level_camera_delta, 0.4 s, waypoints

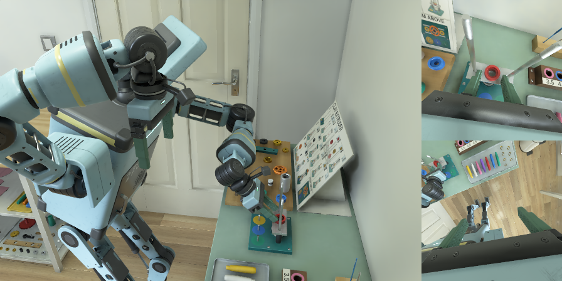R -122 395 630, 0 100 0, -30 0 -95, 110. L 187 807 867, 69 71 -12, -17 -1 -99, 43. Base. Camera 904, -1 52 86, 100 2 0

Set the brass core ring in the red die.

R500501501500500500500 L480490570501500500500 B500500500
